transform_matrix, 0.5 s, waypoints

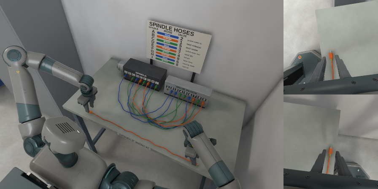R 377 -488 55, -1 -26 -97, -100 5 0, 34. L 418 221 56, 1 17 -98, 100 -3 0, 34. Base. Camera -85 -398 1006, 60 29 -75, 43 -90 0
right matrix: -0.051 -0.999 -0.009 0.377 -0.965 0.051 -0.255 -0.488 0.256 -0.004 -0.967 0.055; gripper: 0.034
left matrix: 0.031 0.999 0.006 0.418 0.984 -0.032 0.175 0.221 0.175 0.001 -0.985 0.056; gripper: 0.034
base: 0.000 0.000 0.000

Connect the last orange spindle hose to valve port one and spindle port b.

right matrix: -0.048 -0.999 -0.018 0.378 -0.965 0.051 -0.257 -0.489 0.257 0.005 -0.966 0.023; gripper: 0.030
left matrix: 0.048 0.999 0.011 0.421 0.985 -0.049 0.167 0.223 0.167 0.002 -0.986 0.023; gripper: 0.028
